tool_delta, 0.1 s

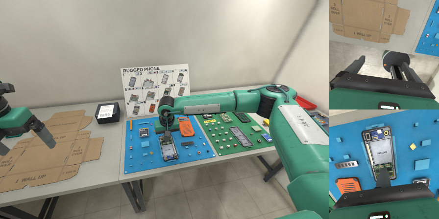R 10 533 426, 0 100 0, -98 0 -20, 0. L -390 314 223, 0 100 0, 98 0 19, 110. Base. Camera 550, 0 62 78, 100 0 0

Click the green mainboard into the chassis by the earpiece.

R500500508500501500501 L501500500 B500500500
